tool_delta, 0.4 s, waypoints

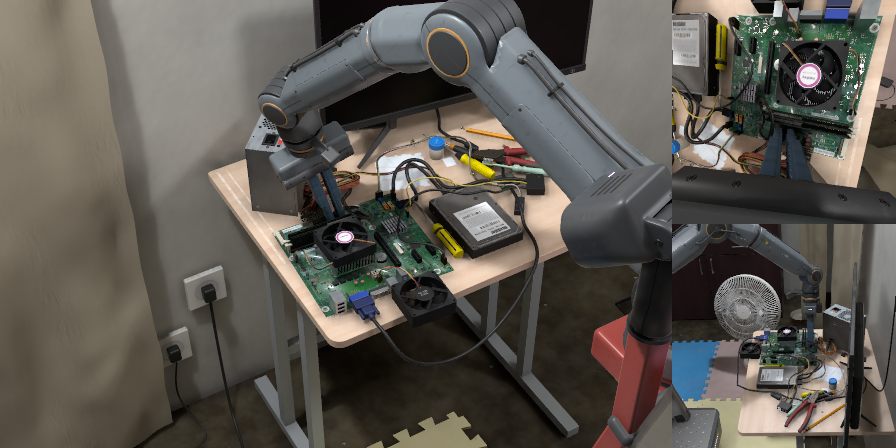R -54 1280 1463, 22 97 10, -88 24 -41, 8. Camera 1312, -3 67 74, 100 4 0

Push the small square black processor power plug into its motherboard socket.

R499498504500500500501
